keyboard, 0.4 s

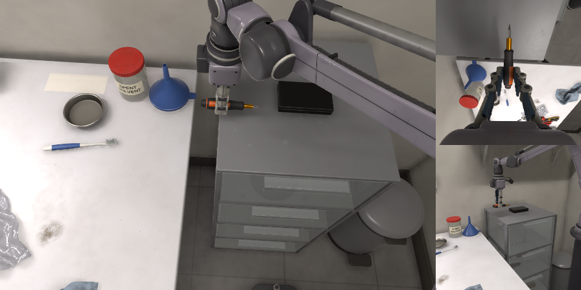R 24 550 385, -1 100 1, -2 1 -100, 21. Camera 1525, 3 89 46, 100 -3 0

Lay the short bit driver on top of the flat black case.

> d88 f1 w37 e1 x21
